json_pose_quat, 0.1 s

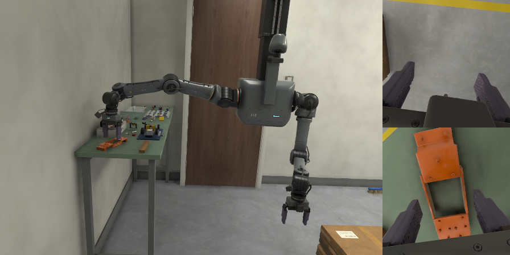R 237 -874 906, 0 0 -100, -34 -94 0, 77. L 450 107 582, 0 0 -100, 0 -100 0, 94. Base. Camera 1591 -397 1325, -97 -3 -25, -4 100 5
{"right": {"position": [0.237, -0.874, 0.906], "rotation": [0.001, -0.985, 0.174, 0.001], "gripper": 0.077}, "left": {"position": [0.450, 0.107, 0.582], "rotation": [0.000, 1.000, 0.000, 0.000], "gripper": 0.094}, "base": [0.000, 0.000, 0.000]}

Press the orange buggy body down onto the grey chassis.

{"right": {"position": [0.238, -0.873, 0.886], "rotation": [0.001, -0.985, 0.174, 0.000]}, "left": {"position": [0.450, 0.107, 0.583]}}
